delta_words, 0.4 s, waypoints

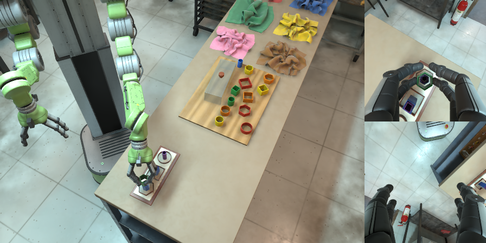R -530 964 624, 4 99 -11, 98 -1 22, 126, tips 18 -74 147, 18 74 147, -18 74 147, -18 -74 147. L -177 1121 510, 2 84 -54, -100 0 -5, 10, tips 18 14 144, 18 -12 143, -18 -23 146, -18 21 146. Base. Camera 1237, -2 82 58, 100 2 0

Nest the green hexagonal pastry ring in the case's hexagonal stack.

R right 0 L right 1 down 20 near 1 tipaway 0 close 1t500500500i500501499m500512496r500488496 B500500500
